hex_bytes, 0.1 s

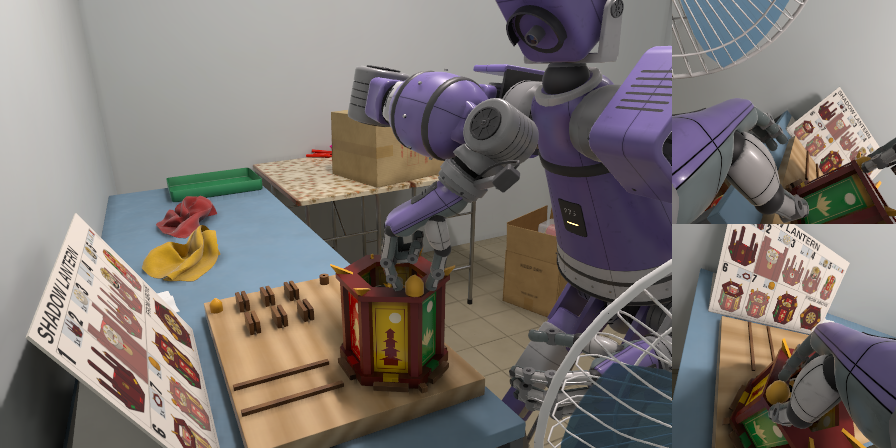R 91 294 606, 0 100 0, -98 0 18, 17, tips 12 25 125, 17 69 125, 7 45 70, -10 43 61. L 229 373 537, -83 7 55, 55 -11 83, 70, tips 15 -4 124, 21 -89 126, 4 -89 125, -12 -90 122. Base. Camera 486, -2 32 95, 100 5 0

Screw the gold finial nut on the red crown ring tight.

800800800800800800EB07D38258018287DE801800800800800800800800800800800800800460800800800800800800800800800800800800800800800
